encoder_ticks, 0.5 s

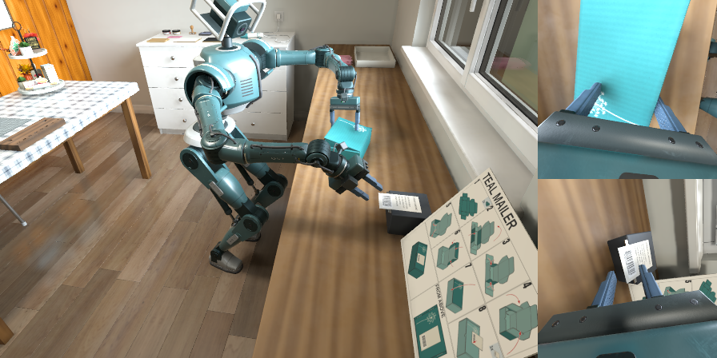R joints 65 56 -59 68 88 -46 -101, 672 -397 109, 72 28 -63, 64 9 76, 40. L joints 89 27 -88 91 88 -78 -31, 507 52 91, 11 -20 -97, -99 7 -13, 88. Torso joints 277. Base. Camera 705 -1235 694, -32 76 -56, 93 37 -4
2789,2688,1381,2827,3054,1530,903,40,3055,2360,1048,3087,3050,1155,1698,88,277,0,0,2048

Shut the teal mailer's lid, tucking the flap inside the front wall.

2790,2688,1381,2827,3053,1528,904,40,3049,2349,1055,3062,3099,1117,1695,110,277,0,0,2048
